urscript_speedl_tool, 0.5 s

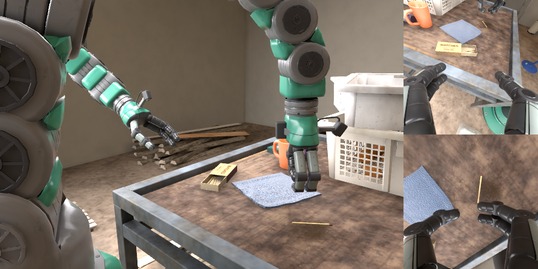R 185 265 604, 2 100 1, -2 1 -100, 28, tips 0 -27 129, 12 19 131, -12 19 131. L -114 236 855, 69 57 -44, -47 -11 -88, 90, tips 0 54 146, 12 -53 147, -12 -53 147. Camera 336, -1 25 97, 100 3 0

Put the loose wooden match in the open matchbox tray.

speedl(in_tool([0.016, 0.036, 0.068, -0.02, -0.04, 0.22]), a=5) # right
rq_move(215) # right
set_thumb([0.000, 0.007, 0.000]) # right
set_index([0.000, -0.001, -0.002]) # right
set_middle([0.000, -0.004, -0.001]) # right
speedl(in_tool([0.000, 0.000, 0.000, 0.00, 0.00, 0.00]), a=5) # left
rq_move(74) # left
set_thumb([0.000, 0.000, 0.000]) # left
set_index([0.000, 0.000, 0.000]) # left
set_middle([0.000, 0.000, 0.000]) # left
